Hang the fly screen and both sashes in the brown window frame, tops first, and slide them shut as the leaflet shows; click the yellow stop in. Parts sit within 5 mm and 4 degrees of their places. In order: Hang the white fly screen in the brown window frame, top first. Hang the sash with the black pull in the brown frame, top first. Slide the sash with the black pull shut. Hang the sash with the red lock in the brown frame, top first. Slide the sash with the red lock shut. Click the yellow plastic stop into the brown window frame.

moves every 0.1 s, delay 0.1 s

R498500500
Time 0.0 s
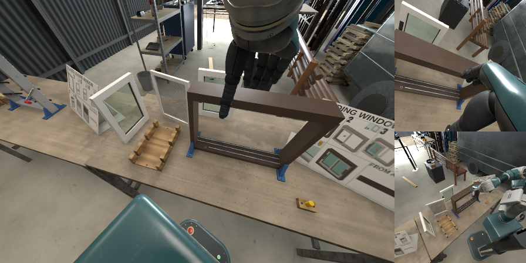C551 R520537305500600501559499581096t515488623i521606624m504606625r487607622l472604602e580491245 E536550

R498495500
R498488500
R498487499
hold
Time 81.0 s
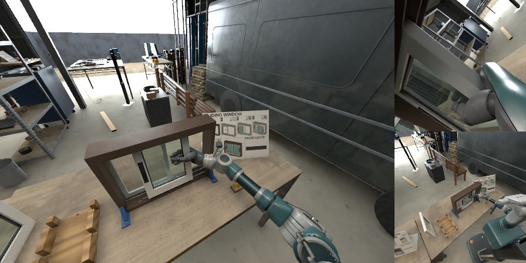C535 R473607352411493456456498590000t515538623i521551625m504550624r488549620l473548608e576619286 E492535

R497498504504504503500
hold
Rt505538478i498476486m500496498
R499498499499503500500
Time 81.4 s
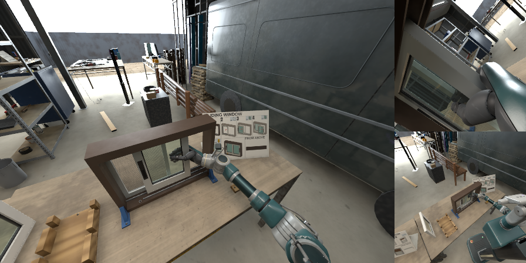C535 R473607354410493457458492590000t515537623i521550625m504550623r488548620l473548608e573620285 E492535

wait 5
R498498499
hold
hold
R497498500500502501500
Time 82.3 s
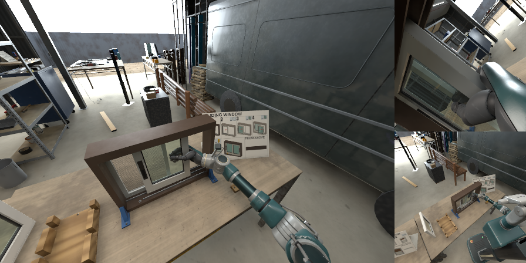C535 R472607354410493458458492591000t515537623i520550625m503550623r488548620l473548608e573620285 E492535

R497498501501503502500
R497498501
hold
Rt504539478i498476486m501497499
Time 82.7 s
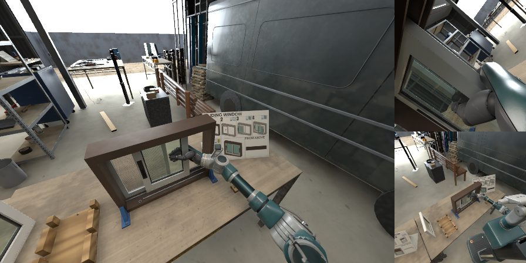C535 R472607355410492458459489591000t515537623i521550625m504550624r488548620l473548608e572621285 E492535

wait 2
R499500500499502500500
R499502500
R499505500
R500506499
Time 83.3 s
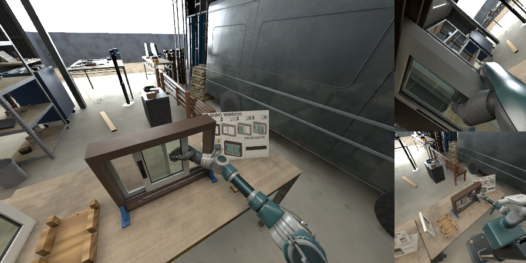C535 R472607355410492458459490590000t515537623i521550625m504550624r488548620l473548608e572621286 E492535

R500505499
R500504499500502500500
R499502500
hold
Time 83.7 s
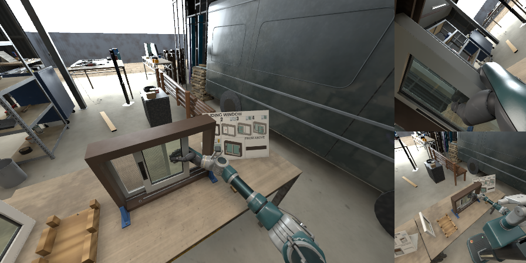C535 R472609355410492458459489591000t516537623i521550625m504550624r488548620l473548608e571622285 E492535

hold
Rt500501498i500508501m500510501r500511502l499507500
Rt503467501l495515504
Rt509461502i500519504m500514504r500518506l496515503
R499501498t512459500i500519504m500518506r500518504l497516502
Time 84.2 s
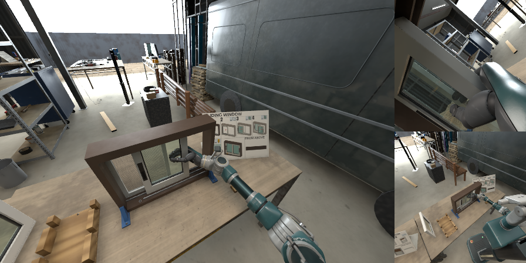C535 R472609356409492459460490591030t519514626i521559627m504560625r488560623l469561612e571623285 E492535

R499502497501500499500t502469496i500519503m500519505r500519503l499517500
Rt495476493i501516500m500519503r499519502l500517499
R499501499t491480493i501513500m500520502r499519500l501517498
Rt494487494i501508499m500520500r499519499l503516496
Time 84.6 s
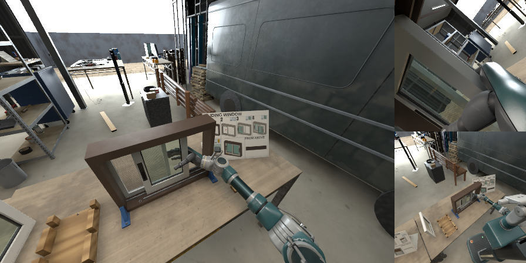C535 R472610355409493459460489591082t521482621i521579629m504581631r488582627l468579611e571623285 E492535

Ri500508499m500520499r499519497l502515495
Ri500508499m500520497r498519496l500512495
Rm500520496r498519494l498512495
Ri501508499m500520494r498518493l497513494
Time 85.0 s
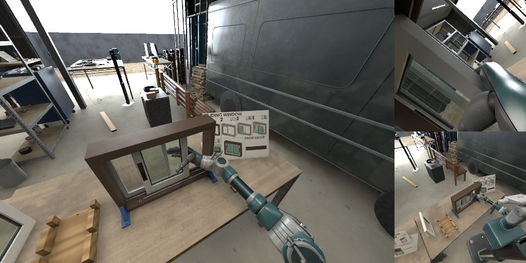C535 R472610355409493459460489591096t516474617i522586629m504606630r486606624l470596606e571623285 E492535

Ri501508499m500519493r499518491l497511493
Ri501508498m500519491r499517490l498507495
Ri500508498m500518490r499516489l498506495
R500499498i500508498m500517488r499514489l497509492
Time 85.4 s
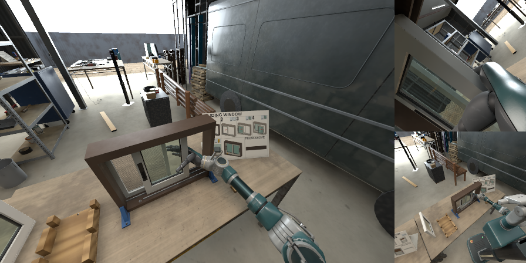C535 R472610355409493459460489591096t516474617i523593628m504631621r484628613l466609599e571623285 E492535

Ri500508498m500516487r499512489l497509492
Ri501508498m500513488r499510490l497509491
Ri501508497m500509491r499506493l498507492
Ri501508497
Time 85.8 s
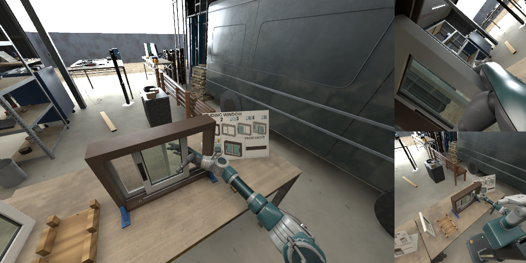C535 R472610355409493459460489591096t516474617i523603625m504652604r483644598l462621588e571623284 E492535

Ri501508497
R500500500499501499500i501508497
R504500502497506496500i501508497
R509500503495511493500i500508496
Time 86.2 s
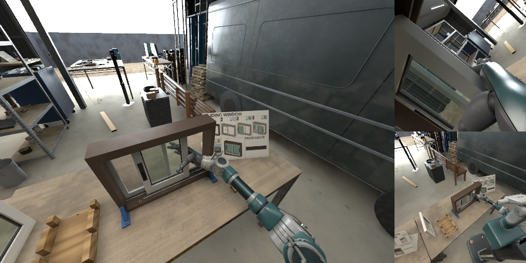C535 R473610356408494462462492592096t516473617i524611622m504653602r482645597l462623585e573622284 E492535

R512501504494515493500i500507496e532484496
R513502504495517494500i500507496
R513502504497518497500i501508496
R513502502499519499500
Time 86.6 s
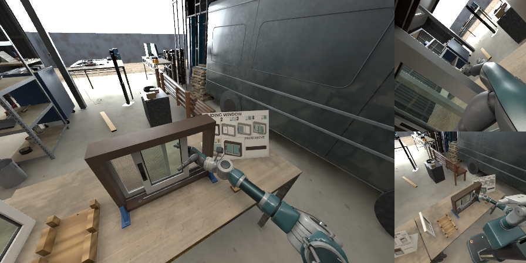C535 R477611359402500480480500598096t516473617i524614621m504653602r482645597l462623585e582617283 E492535

R513504498500518500500i501507496
R514503491501516501500i501507495
R514503477500510502500i501507495
R513503465500504503500i500507495
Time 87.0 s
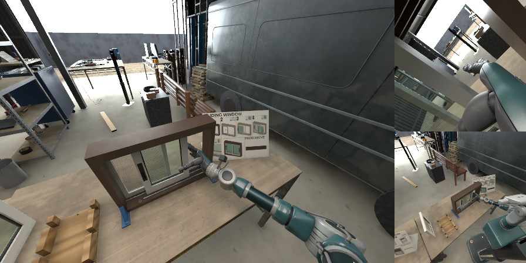C535 R483612358400499504504500600096t516473617i525621617m504653602r482645597l462623585e591613279 E492535

R511504459500500504500i500507495
R507506461501498505500i500507495
R501509466501496506500i501507495
R496512473500494506500i501507495
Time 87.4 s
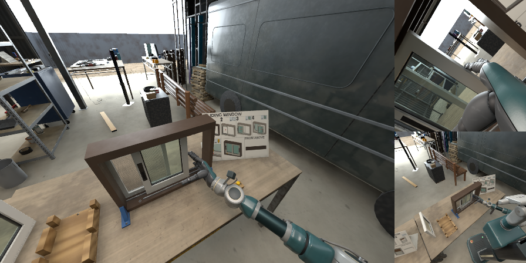C535 R487614343400494504504500600096t516473617i525628613m504653602r482645597l462623585e595619264 E492535

R487510478500493506500i501506494
R479506481500492505500i500506494
R474502483500492505500i500506494
R471500482500492505500i500506494m500498501r499497504e479512496
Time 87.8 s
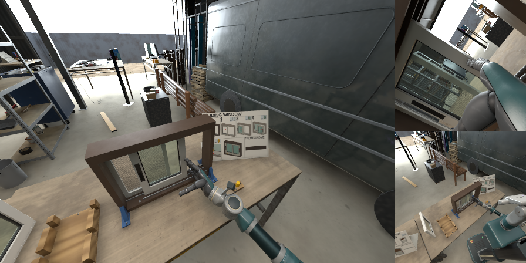C535 R483618335401486496496500600096t516473617i526635607m505655600r483647594l462623585e583633249 E492535

R470500481499492506500i500506494m499498501r498494508e479511498
R472499483499493505500i501506494m499498501r497491510e482509499
R479499487i501506494m499497503r497490510
R484499490500497501500i501505494m500499502r496495505
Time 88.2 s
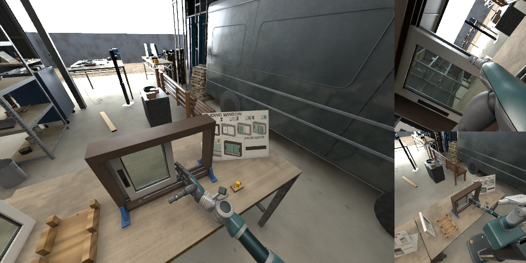C535 R472618328403480488488500599096t516473617i527641600m504653602r482642600l462623585e574637247 E492535

R487499493m500500501r497498501
R489500494m500501499r498500499
R492500495r500500499
R496500497r500498501
